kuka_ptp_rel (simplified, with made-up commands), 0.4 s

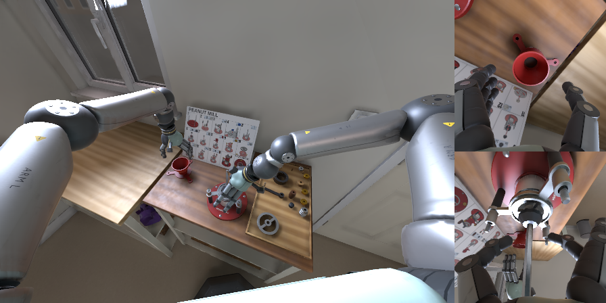R joints 102 43 -121 127 -35 -19 9, 481 -59 145, 31 44 -84, -89 46 -9, 56, tips 0 -38 134, 23 101 131, 0 36 136, -23 102 129. L joints 99 11 -122 51 -70 25 40, 686 169 145, 1 0 -100, 4 100 0, 113, tips 0 66 145, 23 -65 147, 0 -65 147, -23 -65 147. Torso joints 828. Base. Camera 137 -11 697, 70 -9 -71, -13 -99 0

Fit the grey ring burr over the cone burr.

R: GRIP(61.5)
R: SET_thumb({thumb_x 0.0, thumb_y -4.8, thumb_z 5.0})
R: SET_index({index_x 0.0, index_y 0.7, index_z -1.7})
R: SET_middle({middle_x 0.0, middle_y 5.3, middle_z 4.1})
L: PTP_REL {A1 0.01, A2 0.06, A3 0.04, A4 0.10, A5 0.01, A6 -0.06, A7 0.03}
L: GRIP(114.1)
